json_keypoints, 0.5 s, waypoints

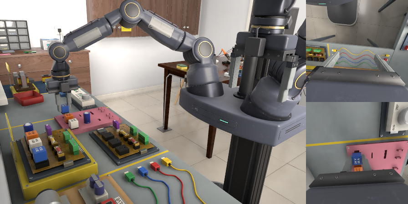R 613 -382 58, 0 0 -100, -100 2 0, 27. L 361 255 265, 0 0 -100, 0 100 0, 110. Base. Camera 855 522 414, -57 -75 -35, -80 60 3
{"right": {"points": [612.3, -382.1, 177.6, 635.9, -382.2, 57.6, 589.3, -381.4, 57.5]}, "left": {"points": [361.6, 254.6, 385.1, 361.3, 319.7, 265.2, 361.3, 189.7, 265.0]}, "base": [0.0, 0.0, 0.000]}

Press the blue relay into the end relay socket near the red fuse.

{"right": {"points": [593.2, -277.9, 219.7, 603.5, -277.8, 99.8, 583.2, -277.5, 99.7]}, "left": {"points": [361.6, 254.9, 385.0, 361.3, 320.0, 265.0, 361.3, 190.0, 265.0]}, "base": [0.1, 0.0, 0.000]}
